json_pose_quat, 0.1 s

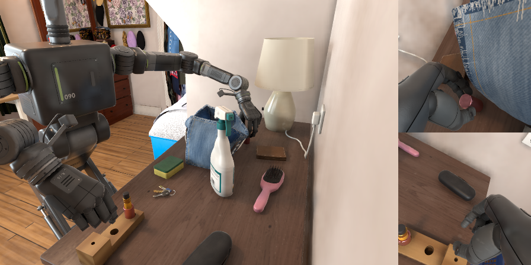R 526 -221 118, -6 25 -97, 97 23 0, 15, tips 15 26 124, 15 68 126, 6 43 74, -10 40 66, -21 39 60. L 510 468 47, 0 0 -100, -88 48 0, 19, tips 15 -29 124, 24 -62 125, 6 -63 125, -10 -40 59, -21 -40 54. Base. Camera 925 -401 472, -56 72 -40, 79 61 -2
{"right": {"position": [0.526, -0.221, 0.118], "rotation": [0.101, -0.616, -0.777, -0.081], "gripper": 0.015, "thumb": [0.015, 0.026, 0.124], "index": [0.015, 0.068, 0.126], "middle": [0.006, 0.043, 0.074], "ring": [-0.010, 0.040, 0.066], "little": [-0.021, 0.039, 0.060]}, "left": {"position": [0.510, 0.468, 0.047], "rotation": [0.001, 0.508, -0.861, 0.000], "gripper": 0.019, "thumb": [0.015, -0.029, 0.124], "index": [0.024, -0.062, 0.125], "middle": [0.006, -0.063, 0.125], "ring": [-0.010, -0.040, 0.059], "little": [-0.021, -0.040, 0.054]}, "base": [0.000, 0.000, 0.000]}

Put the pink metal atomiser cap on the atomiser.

{"right": {"gripper": 0.016, "thumb": [0.015, 0.025, 0.124], "index": [0.015, 0.068, 0.125], "middle": [0.006, 0.044, 0.073]}, "left": {"position": [0.513, 0.468, 0.072], "rotation": [0.001, 0.507, -0.862, 0.001], "gripper": 0.003, "thumb": [0.017, -0.049, 0.118], "index": [0.022, -0.053, 0.122], "middle": [0.005, -0.054, 0.121], "ring": [-0.010, -0.041, 0.057], "little": [-0.021, -0.040, 0.052]}}
